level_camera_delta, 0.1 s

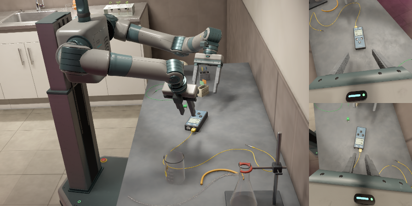R 73 732 1316, 19 88 43, 91 0 -41, 36. L 169 756 1561, -23 82 -52, -91 0 41, 92. Base. Camera 868, -4 46 89, 100 9 0

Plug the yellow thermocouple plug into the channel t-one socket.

R500497498501500499500 L502497502500500500500 B500500500
